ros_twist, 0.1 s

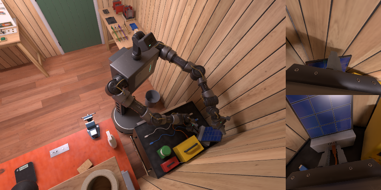R 753 65 47, 81 16 -57, 18 -98 -2, 23. L 879 85 259, 86 -18 -48, -20 -98 1, 0. Base. Camera 470 -560 1280, -23 42 -88, 77 63 9

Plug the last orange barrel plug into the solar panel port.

right_twist: {linear: {x: -0.098, y: 0.071, z: 0.062}, angular: {x: -0.07, y: 0.06, z: 0.53}}
right_gripper: {position: 0.023}
left_twist: {linear: {x: -0.006, y: -0.006, z: 0.020}, angular: {x: 0.00, y: 0.00, z: 0.00}}
left_gripper: {position: 0.000}
cmd_vel: {linear: {x: 0.000, y: 0.000}, angular: {z: 0.00}}
